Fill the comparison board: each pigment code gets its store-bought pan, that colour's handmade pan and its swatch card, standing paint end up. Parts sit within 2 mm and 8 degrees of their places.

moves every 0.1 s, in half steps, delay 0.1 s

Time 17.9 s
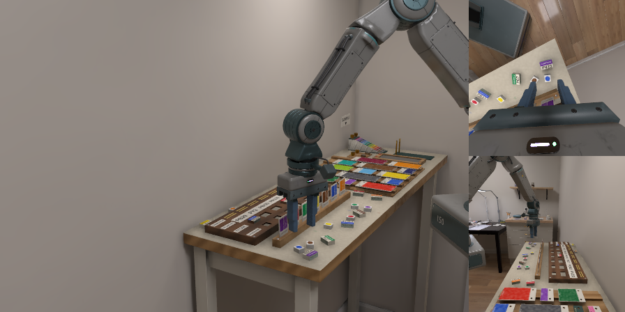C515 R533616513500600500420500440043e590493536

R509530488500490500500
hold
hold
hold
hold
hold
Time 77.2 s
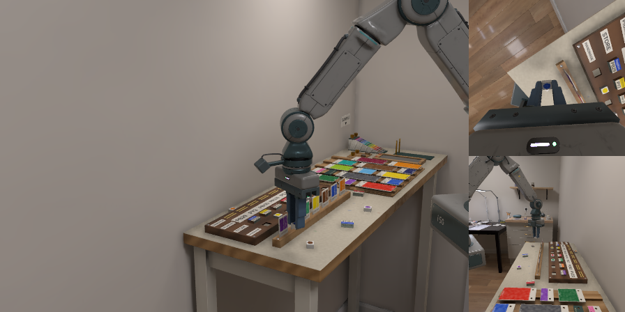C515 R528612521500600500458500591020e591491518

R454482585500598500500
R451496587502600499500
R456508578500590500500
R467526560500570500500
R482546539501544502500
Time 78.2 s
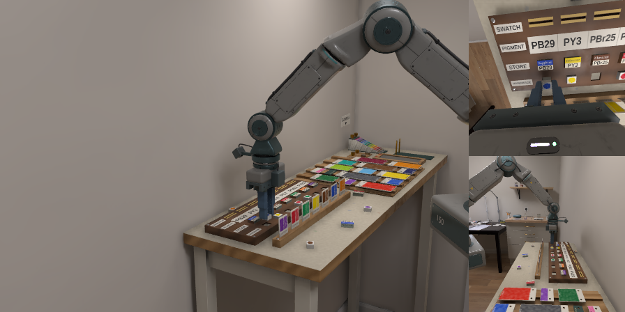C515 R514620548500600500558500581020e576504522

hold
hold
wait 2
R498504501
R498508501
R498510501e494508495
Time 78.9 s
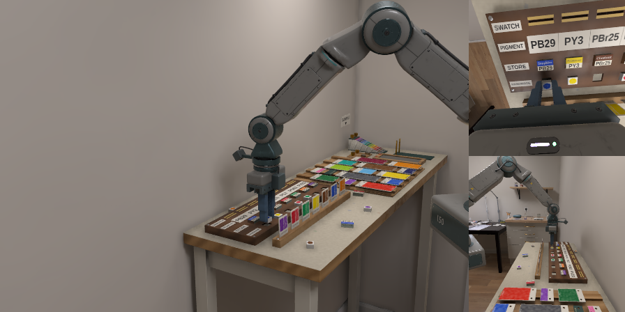C515 R514621547500600500558500582020e576505522

R500510500
R502510499
hold
R501504502
hold
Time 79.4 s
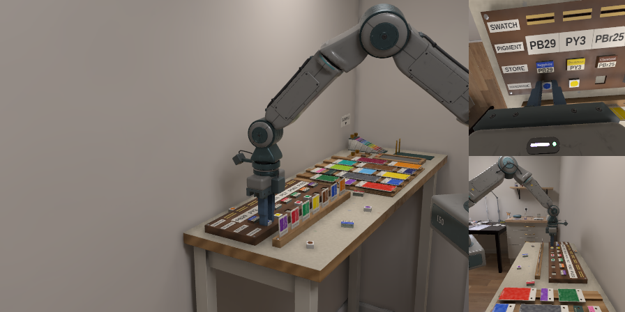C515 R514624547500600500558500582020e575506522

R500500500
hold
R500500500500500500512
hold
hold
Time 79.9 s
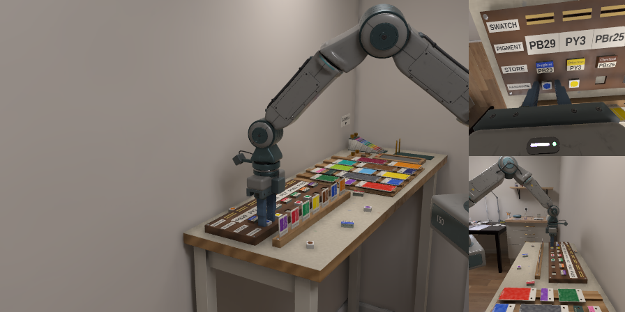C515 R514624548500600500558500582032e575506522

hold
R500498500
R500488500
R502474499500498500500
R510450490500494500500
R523430478500486500500
R549432448500472500500
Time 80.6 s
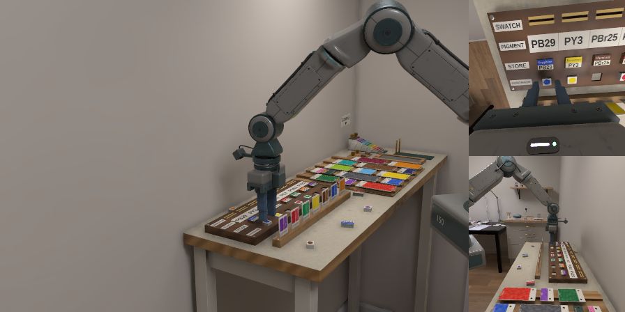C515 R515618547500600500556500583032e578503521

R576454422500456500500
R588490408500448500500
R585526410500450500500
R560558437502464499500
R535574463500480497500
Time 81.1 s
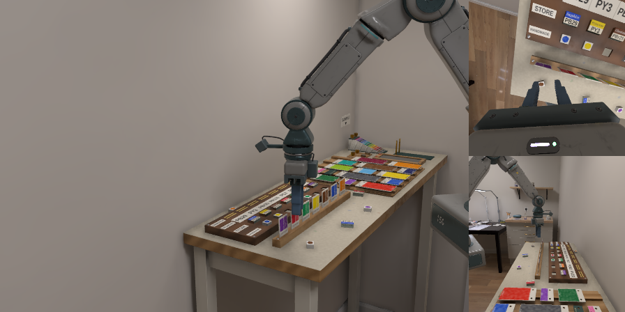C515 R533611528499600500522500597032e594489515

R514562485499492498500
R505538496
R500514500
R500504500500500500500
hold
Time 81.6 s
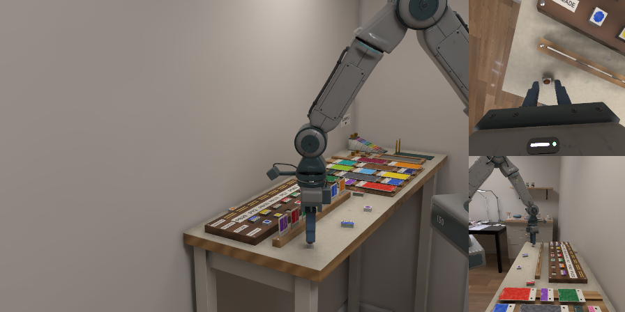C515 R538624523500600500513500599032e588493514

hold
hold
R498506501
R498514501
R500518500
R500516500
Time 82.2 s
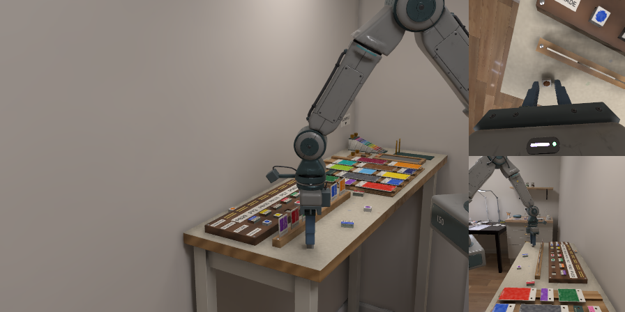C515 R538626523500600500513500599032e587494514

R500510500
R499506498
hold
hold
hold
R501500502500500500485
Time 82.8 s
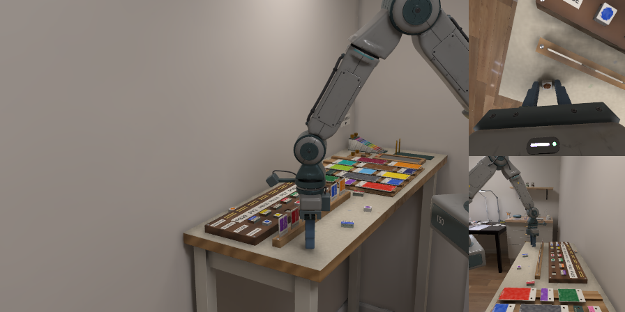C515 R537628523500600500513500599032e586495514

hold
hold
hold
R500498500
R500490500500500500496
R500478500
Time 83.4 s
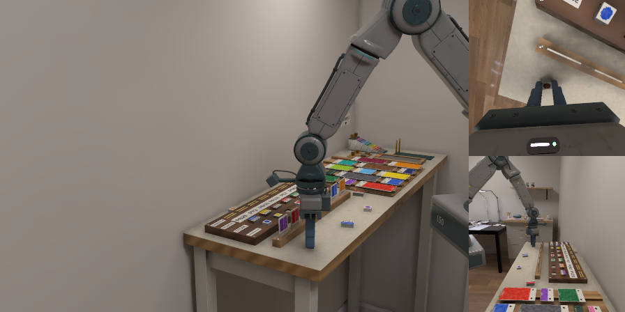C515 R538628523500600500513500599020e586495514

R501452504500502500500
R498428514500504500500
R493418548500514500500
R487426582500524500500
R483452610500532500500
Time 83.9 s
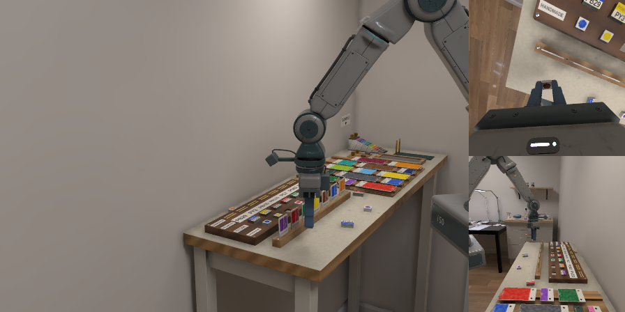C515 R537614527500600500518500598020e594489516

R480478626500536500500
R480496633500540500500
R481502630500538500500
R484512608500532500500
R488526580500524500500
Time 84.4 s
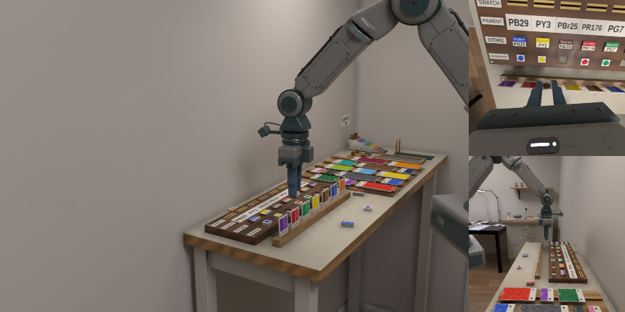C515 R532607559500600500548500588020e591491528

R493548543502512499500
R496562515
R498554501501500502500
R502534499
R502514499
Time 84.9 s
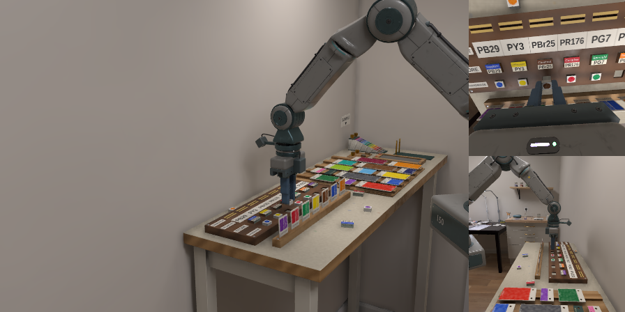C515 R530619571500600500558500582020e583499534

hold
hold
hold
hold
R500504500
R498508501
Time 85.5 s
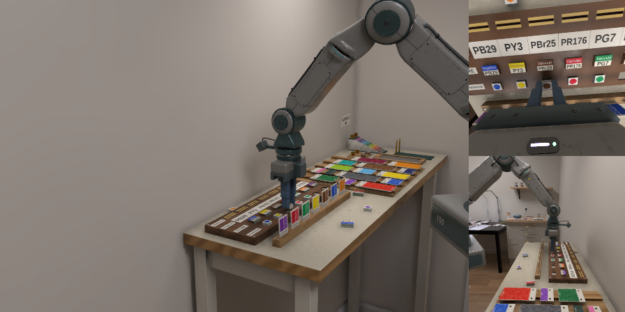C515 R530621570500600500558500582020e582500535

R498512501
R499512498
R500510500
R500506500
hold
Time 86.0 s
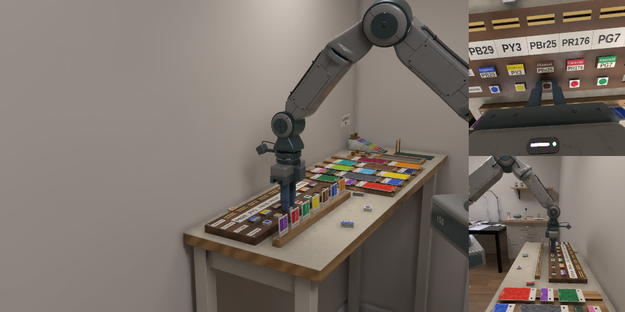C515 R530624571500600500558500582020e581501535

R500502500
hold
hold
R500502500500500500512
hold
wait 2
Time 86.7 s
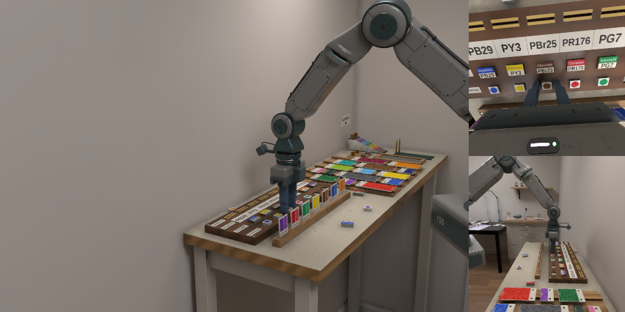C515 R530624570500600500558500582032e580502535

R500496500
R500490500
R494482502501500502500
R484476505502500503500
R456478515506500508500e493504488
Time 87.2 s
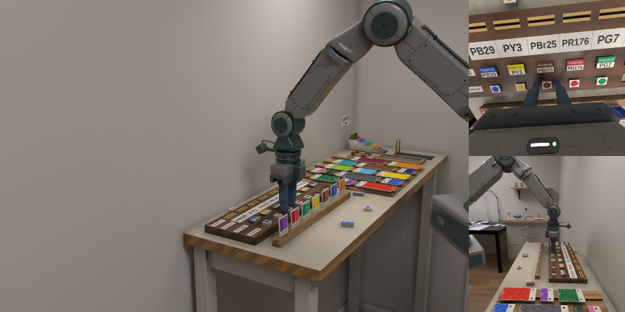C515 R529622571499600500558500582032e581501535

R418488527512500516500
R386496538518500524500
R371500545519500528500
R379504542519500528500
R400516533515502524500
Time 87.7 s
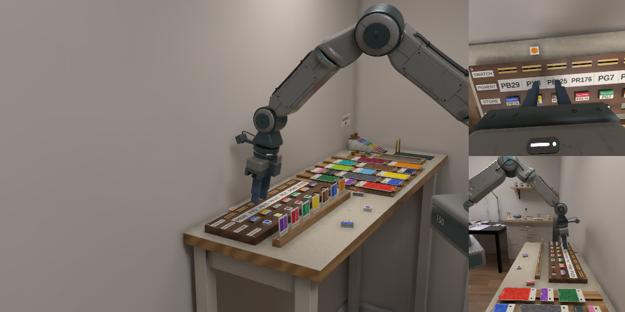C515 R507619578484598512558500582032e575507533

R433520521512502516500
R468518511506500508500
R491510504
hold
hold
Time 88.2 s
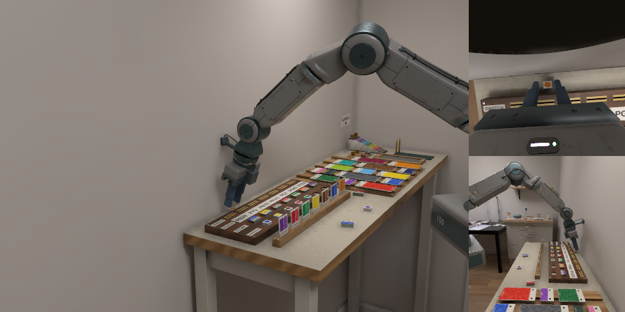C515 R492623583472594520558500582032e569516534

hold
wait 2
R500506500
R500514500
R500518500
R500516500
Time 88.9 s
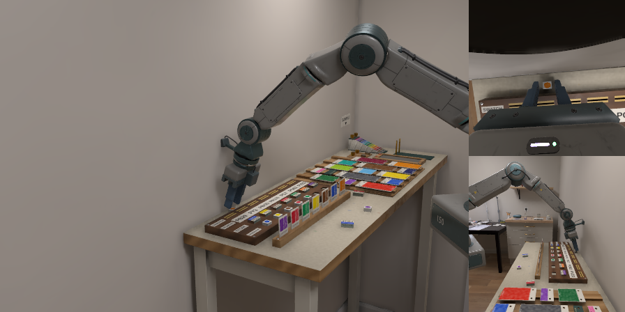C515 R492624583472594520558500582032e568517534

R500510500
R500506500
hold
hold
hold
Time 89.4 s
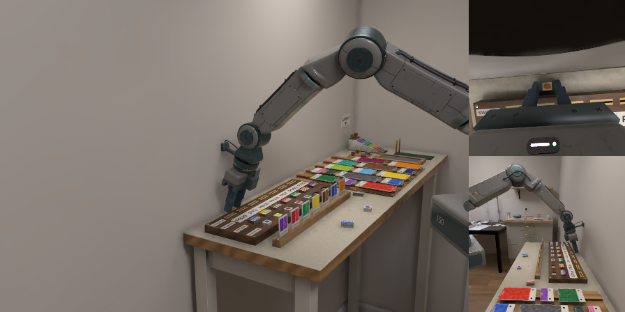C515 R492627583472594520558500582032e568518535

R502500499500498500484
hold
hold
hold
R500494500500500500495
R501484502
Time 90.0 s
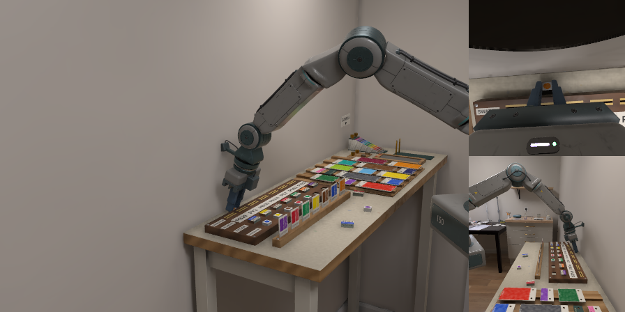C515 R492627583472594519557500582020e568518535

R509468506
R524452509
R553450517
R587466529
R610484540
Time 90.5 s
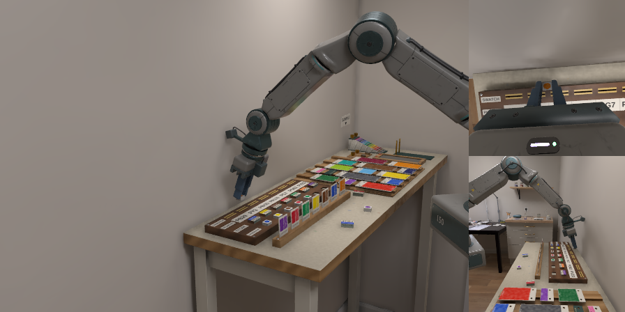C515 R500617586472594520557500582020e573510535

R621496544
R623500543
R625500543
R624500544
R623500543
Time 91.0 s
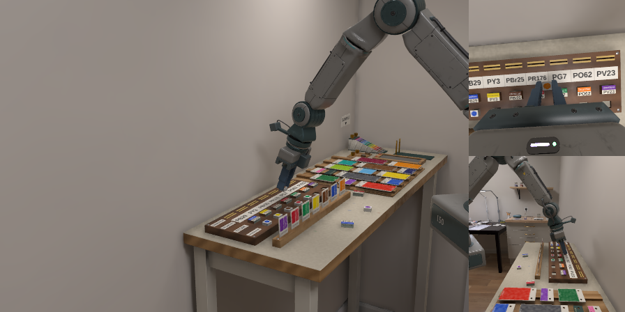C515 R532616598472594520557500582020e591496547

R606500538
R582500528
R550504517
R520508507
R504516502
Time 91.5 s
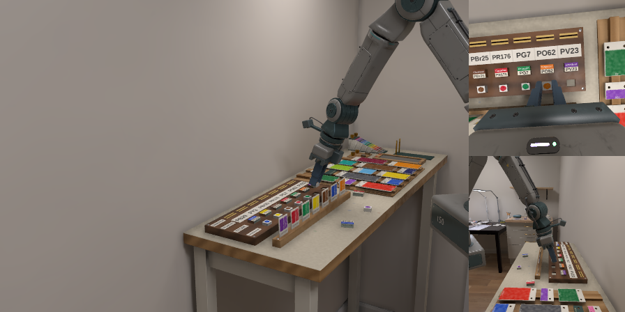C515 R554617605472594519557500582020e607490557

R500522500
R500518500
R500508500
hold
hold
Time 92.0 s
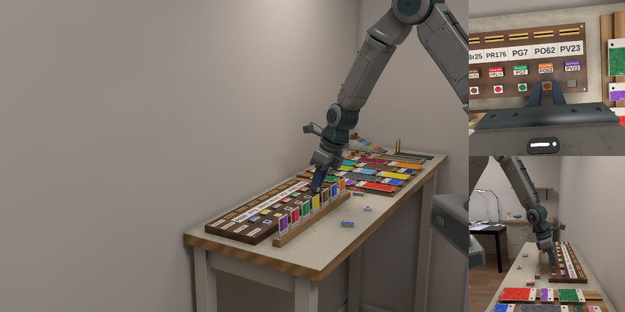C515 R554620605472594519557500582020e606492560

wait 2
R502504499500502500500
R502508499
R502512499
R500512500
R500510500
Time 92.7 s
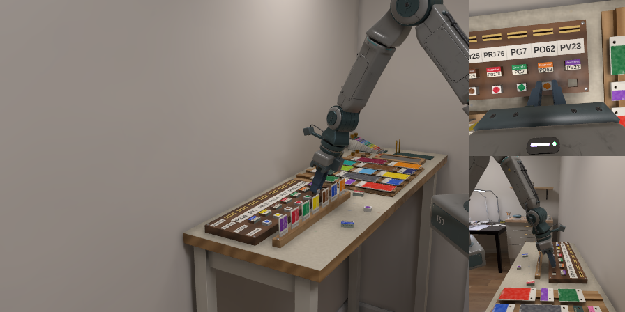C515 R554622605473594520558500581020e605492560

R500506500
hold
hold
R500502500500500500510
hold
hold
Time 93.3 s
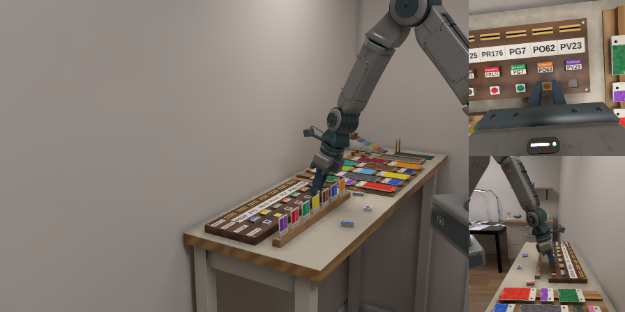C515 R554623605472594520558500581024e605493561

hold
R500494500
R500484500
R503462498
R510436493499498498500
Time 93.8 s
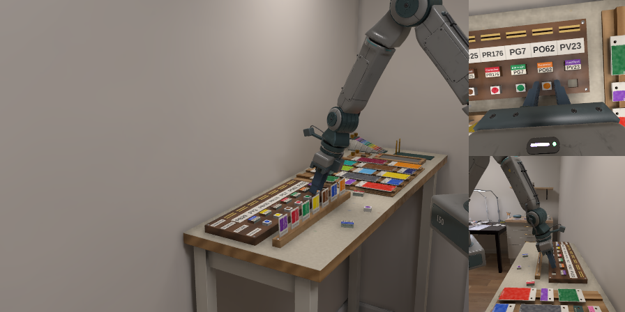C515 R554622605472594520558500581030e605492561

R531432474494494492500
R563450447490486483500
R592480426486480475500
R610510414483476470500
R607540416483476470500
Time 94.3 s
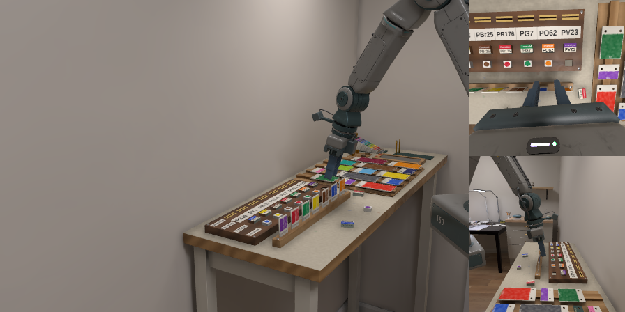C515 R566609595481598512551500586030e614483548

R591566428487480472500
R564568449491486482500
R532550473496494491500
R512526493
R502510499
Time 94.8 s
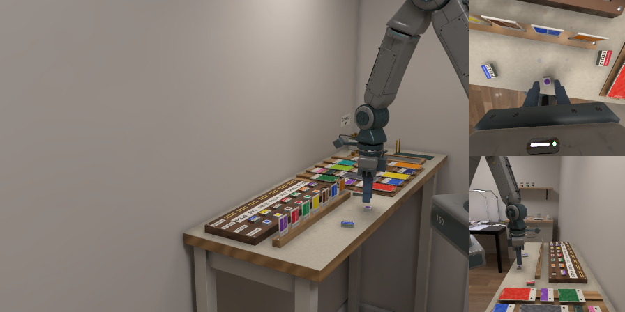C515 R586622580499600500537500593030e612484550

hold
R500500500
hold
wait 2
R500506500
R500514500499498498500
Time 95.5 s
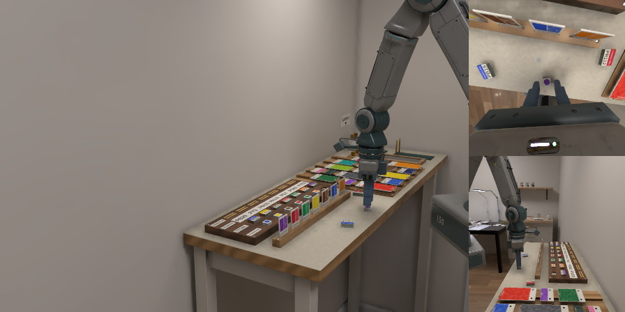C515 R587624580499600500537500593030e611485550

R500518500
R500516500
R500512500
hold
hold
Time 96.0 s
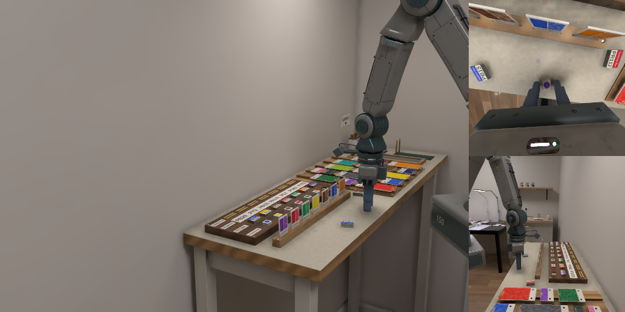C515 R587628580500600500536500593030e608487553

hold
R500500500500500500484
hold
hold
hold
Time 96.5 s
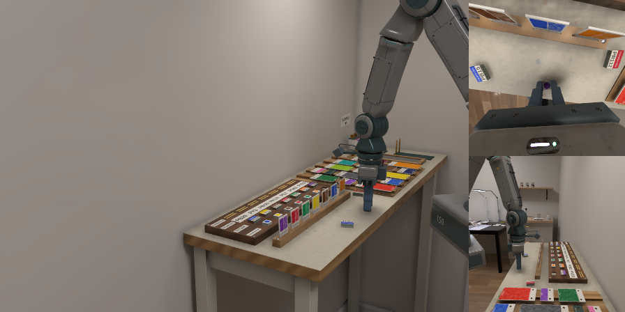C515 R587628580500600500536500593017e608487553

R500498500500500500495
R500490503
R496476508500494500500
R482448529500470500500
R465422554500444500500
R449410579500418500500
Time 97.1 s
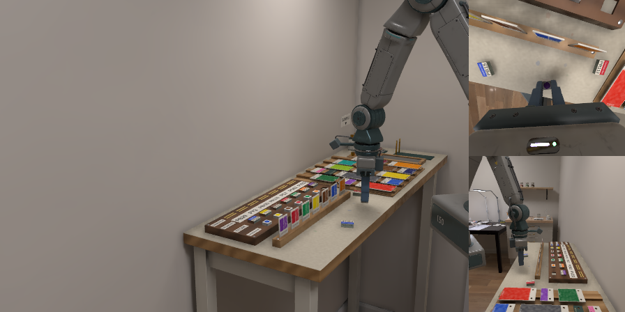C515 R584620584500600500522500597017e611485551

R438414597500400500500
R432440606500392500500
R433472603501394502500
R442510589501408502500
R455540569501428502500
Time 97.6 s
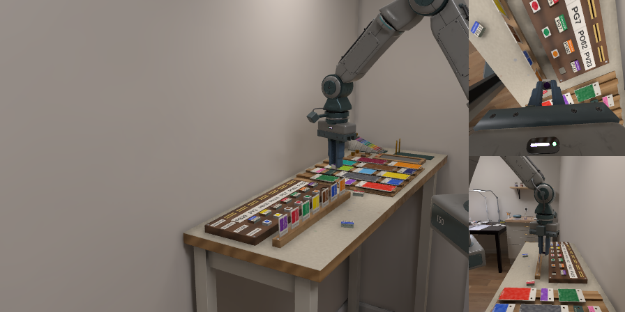C515 R567604609500600500437501578017e615487559

R473568541501456502500e466548551
R489582516501482502500e466542538
R497566500
R502538499
R502514499
